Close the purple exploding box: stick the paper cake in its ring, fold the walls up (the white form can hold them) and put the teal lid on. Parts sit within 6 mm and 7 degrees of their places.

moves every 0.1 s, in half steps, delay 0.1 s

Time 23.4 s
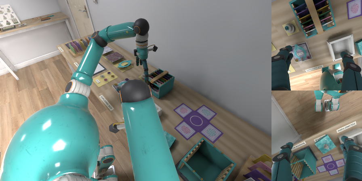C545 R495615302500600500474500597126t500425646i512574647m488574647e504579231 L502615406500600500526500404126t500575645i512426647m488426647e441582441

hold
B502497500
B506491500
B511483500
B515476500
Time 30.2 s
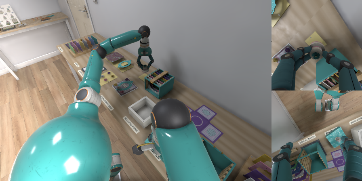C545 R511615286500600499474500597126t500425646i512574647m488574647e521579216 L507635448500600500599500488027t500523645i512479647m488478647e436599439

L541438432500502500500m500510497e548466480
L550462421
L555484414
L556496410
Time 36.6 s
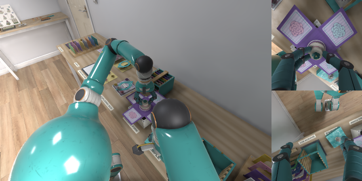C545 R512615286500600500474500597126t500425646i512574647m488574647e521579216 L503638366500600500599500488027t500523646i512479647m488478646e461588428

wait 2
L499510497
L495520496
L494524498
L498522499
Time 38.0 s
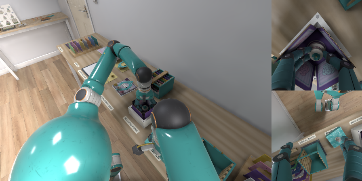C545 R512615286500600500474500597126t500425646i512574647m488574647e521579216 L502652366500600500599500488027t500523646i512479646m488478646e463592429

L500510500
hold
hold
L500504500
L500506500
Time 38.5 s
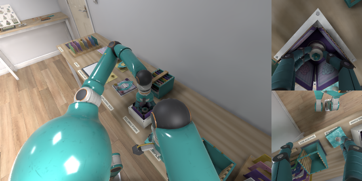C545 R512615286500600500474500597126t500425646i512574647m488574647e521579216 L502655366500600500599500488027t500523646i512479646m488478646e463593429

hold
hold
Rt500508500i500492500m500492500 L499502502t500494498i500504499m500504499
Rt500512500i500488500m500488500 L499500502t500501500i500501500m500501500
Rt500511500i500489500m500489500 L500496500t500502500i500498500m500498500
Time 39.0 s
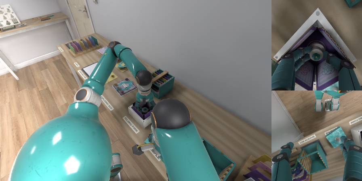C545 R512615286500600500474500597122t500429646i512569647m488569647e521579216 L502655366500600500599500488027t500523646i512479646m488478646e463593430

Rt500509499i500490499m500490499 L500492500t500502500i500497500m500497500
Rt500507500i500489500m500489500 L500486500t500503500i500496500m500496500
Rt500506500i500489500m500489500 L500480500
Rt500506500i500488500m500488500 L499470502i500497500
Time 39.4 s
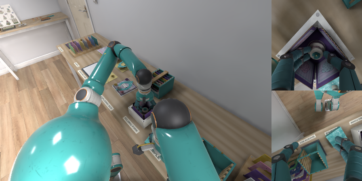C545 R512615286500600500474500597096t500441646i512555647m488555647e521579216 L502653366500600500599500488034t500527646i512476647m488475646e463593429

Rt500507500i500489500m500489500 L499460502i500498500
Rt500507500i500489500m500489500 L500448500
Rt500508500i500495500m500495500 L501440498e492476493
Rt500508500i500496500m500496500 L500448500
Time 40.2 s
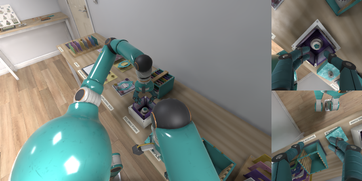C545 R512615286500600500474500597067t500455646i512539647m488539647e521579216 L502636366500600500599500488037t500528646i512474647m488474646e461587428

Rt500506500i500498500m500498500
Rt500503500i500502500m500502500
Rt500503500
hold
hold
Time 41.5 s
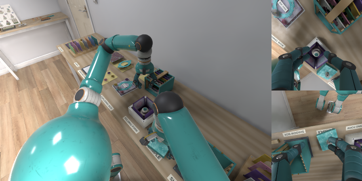C545 R514626303500600499445501584062t500460645i512539646m488539646e528582230 L504623386500600499599500488037t500528646i512474647m488474646e452589432

R510534545502464501500 L510498605
R510534545501466498500e516516543 L513498604
R509544553501478498500e513514548 L513496604
R512550558500490500500 L511496603
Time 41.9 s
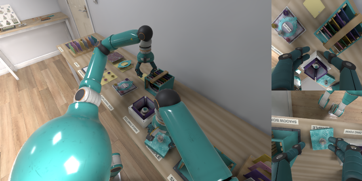C545 R516634313500600500426500567062t500460645i512539646m488539646e533586240 L506623409500600499599500488037t500528646i512474647m488474646e443593436

R510546547500496500500 L510496601
R507534531502496501500 L511496592
R503518514503498499500 L508496572
L504498549
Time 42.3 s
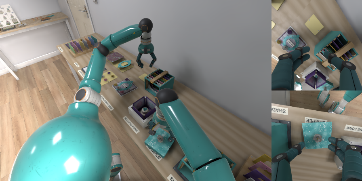C545 R518643322500600500423500564062t500460645i512539646m488539646e535591249 L508622430500600499599500488037t500528646i512474647m488474646e441596437

L503498525
L502500507
hold
R500500500
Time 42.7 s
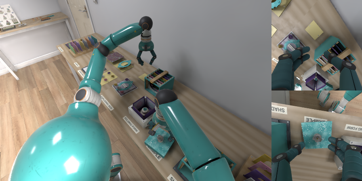C545 R518643322500600500424500564062t500460645i512539646m488539646e535591249 L508622435500600500599500488037t500528646i512474647m488474646e441596437

hold
hold
R500518500t500505500i500495500m500495500
R500534500
R501538498t500505500i500495500m500495500
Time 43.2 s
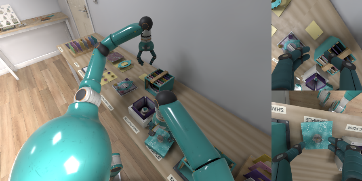C545 R518646322500600500424500565058t500462645i512537646m488537646e536592249 L508622435500600500599500488037t500528646i512474647m488474646e441596437

R501534498500502500500t500505500i500495500m500495500
R500530500t500505500i500495500m500495500
R500526500t500505500i500495500m500495500
R500516500t500505500i500495500m500495500
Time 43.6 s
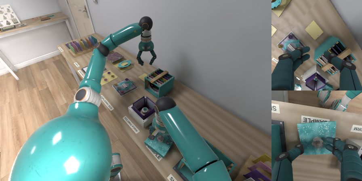C545 R518653322500600500424500565046t500468645i512531647m488531647e537596249 L508622435500600500599500488037t500528646i512474647m488474646e441596437

Rt500505500i500495500m500495500
R500500500t500505500i500495500m500495500
Rt500505500i500495500m500495500
Rt500505500i500495500m500495500
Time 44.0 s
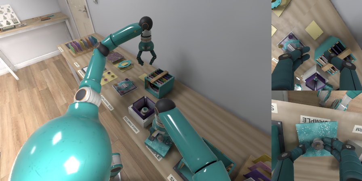C545 R518654322500600500424500565035t500474645i512526647m488526646e537597249 L508622435500600500599500488037t500528646i512474647m488474646e441596437

Rt500505500i500495500m500495500
Rt500505500i500495500m500495500
Rt500505500i500495500m500495500
Rt500504500i500495500m500495500
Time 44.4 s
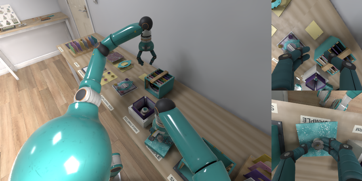C545 R518654322500600500424500565023t500480645i512520647m488520647e537597249 L508622435500600500599500488037t500528646i512474647m488474646e441596437

Rt500505500i500495500m500495500
Rt500501500i500499500m500499500
Rt500504499i500497499m500497499
R500498500t500508497i500494498m500495498
R500484500t500511495i500491497m500492497
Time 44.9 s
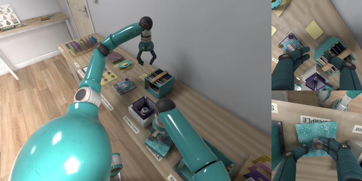C545 R518654322500600500424500565019t500481646i512518647m488517647e537597249 L508622435500600500599500488037t500528646i512474647m488474646e441596437

R500466500e491476501
R499442504t500511496i500490497m500491497
R496424511
R490416526500502500500
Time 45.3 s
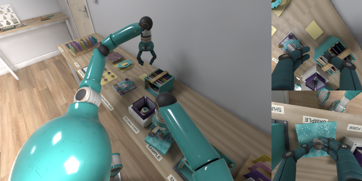C545 R518645322500600501424500565017t500483645i512518647m488517646e536592249 L508622435500600500599500488037t500528646i512474647m488474646e441596437

R486416542
R478432562499508502500e474458567
R473452580499514502500e469462580
R471474590500514500500
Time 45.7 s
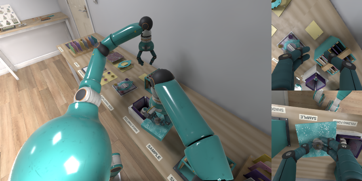C545 R514629333500600500427500569017t500483645i512517647m488516646e531584259 L508622435500600500599500488037t500528646i512474647m488474646e441596437

R470490593501514498500
R469500595501514498500
R468506593500514500500e457498588
R472510582500510500500e460504575
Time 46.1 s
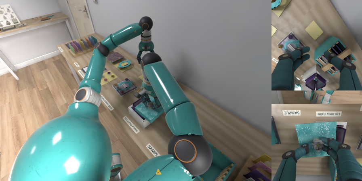C545 R507627353500600499435500576017t500483645i512517647m488516646e524581279 L508622435500600500599500488037t500528646i512474647m488474646e441596437

R479512565e467506558
R486514542503502499500
R493512523
R496506509
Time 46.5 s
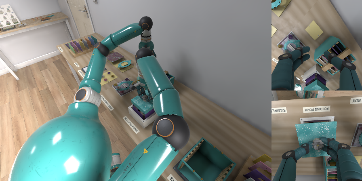C545 R503629366500600500438500578017t500483645i512517647m488516646e516582293 L508622435500600500599500488037t500528646i512474647m488474646e441596437

hold
hold
hold
hold
R497508497500502500500
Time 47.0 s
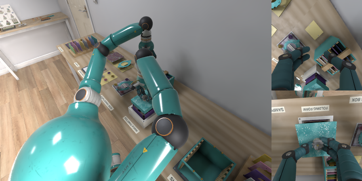C545 R503630366500600500438500578017t500483645i512517647m488516646e515582293 L508622435500600500599500488037t500528646i512474647m488474646e441596437

R493516495
R493518495
R496516499
R500514500
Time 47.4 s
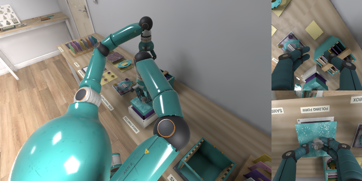C545 R501633365501600500439500579017t500483645i512517647m488516646e517583293 L508622435500600500599500488037t500528646i512474647m488474646e441596437

R500516500
R501518498
R503520499
R504520500
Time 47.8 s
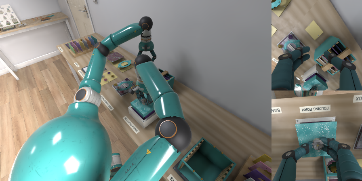C545 R501636365500600500439500579017t500483645i512517647m488516646e518585293 L508622435500600500599500488037t500528646i512474647m488474646e441596437

R504520500
R502512501
hold
hold
R500504500t500508497i500493497m500495498
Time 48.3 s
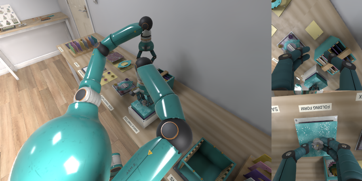C545 R502639365500600500439500579017t500482645i512517646m488516646e519587293 L508622435500600500599500488037t500528646i512474647m488474646e441596437

R500502500t500503499i500497499m500498499
Rt500499500i500501500m500501500
R500498500t500498500i500502500m500502500
R500496500t500497500i500503500m500503500
R500490500t500496500i500504500m500504500
R500474500t500488500i500512500m500512500
R500458500t500482500i500518500m500519500e486476499
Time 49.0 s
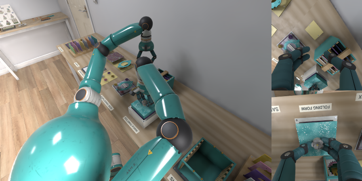C545 R502638365500600500439500579024t500479645i512521647m488519646e519586293 L508622435500600500599500488037t500528646i512474647m488474646e441596437

R500436500i500515500m500516500e478468500
R500416500e471462504
R498404499
R498404499
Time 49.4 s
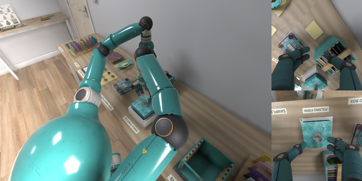C545 R502625365500600500439500579057t500462645i512537647m488536646e514580293 L508622435500600500599500488037t500528646i512474647m488474646e441596437

R498424499
R500450500
R500476500
R500492500
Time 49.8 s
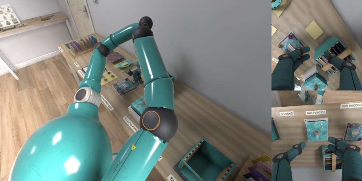C545 R502608365500600500439500579059t500461645i512538647m488538646e508574295 L508622435500600500599500488037t500528646i512474647m488474646e441596437

hold
hold
hold
hold
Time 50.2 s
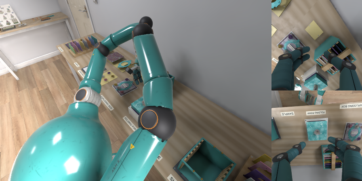C545 R502607365500600500439500579059t500461645i512538647m488538646e507574295 L508622435500600500599500488037t500528646i512474647m488474646e441596437

hold
hold
hold
hold
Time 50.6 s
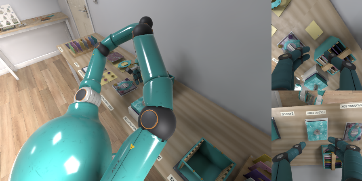C545 R502607365500600500439500579059t500461645i512538647m488538646e507574295 L508622435500600500599500488037t500528646i512474647m488474646e441596437

done
